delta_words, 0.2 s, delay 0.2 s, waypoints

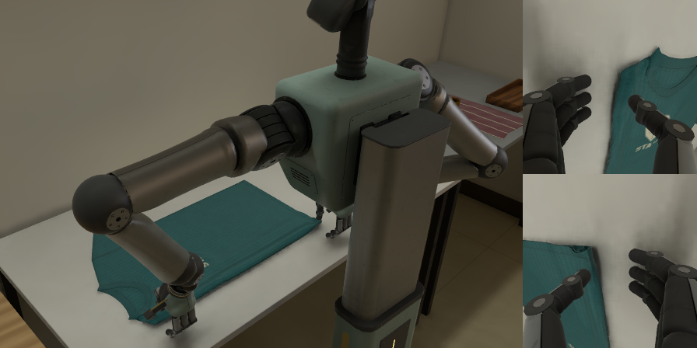R 230 1022 1436, -27 92 28, 64 39 -66, 47, tips 0 -33 145, 23 31 147, 0 32 146, -23 31 147. L -208 1018 1020, -26 92 30, -65 -40 64, 45, tips 0 32 145, 23 -31 147, 0 -31 147, -23 -31 147. Base. Camera 1064, 1 51 86, 100 -2 0

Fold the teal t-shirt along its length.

R left 9 up 31 away 7 tipnear 2 tipright 2 open 9t500496500i500504500m500505500r500504500 L left 5 up 31 away 6 tipnear 2 cw 1 tipright 2 open 10t500505500i500495500m500495500r500495500
